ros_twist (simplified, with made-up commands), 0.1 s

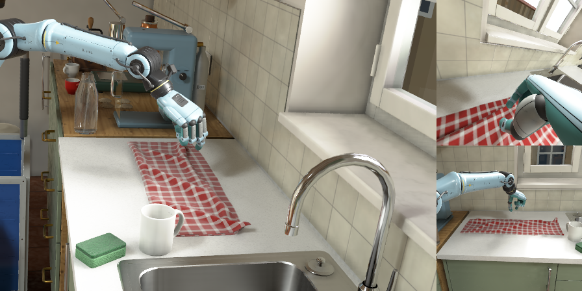R 689 723 127, -16 21 -96, 73 69 2, 14, tips 18 33 148, 18 78 149, 7 51 88, -12 48 79, -25 46 71. Camera 2249 284 711, -89 30 -34, 28 95 11

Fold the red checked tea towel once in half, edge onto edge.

twist: {linear: {x: -0.142, y: 0.018, z: -0.008}, angular: {x: -0.04, y: -0.16, z: 0.66}}
gripper: {position: 0.014}
thumb: {thumb_x: 0.000, thumb_y: 0.000, thumb_z: 0.000}
index: {index_x: 0.000, index_y: 0.000, index_z: 0.000}
middle: {middle_x: 0.000, middle_y: 0.000, middle_z: 0.000}
ring: {ring_x: 0.000, ring_y: 0.000, ring_z: 0.000}
little: {little_x: 0.000, little_y: 0.000, little_z: 0.000}
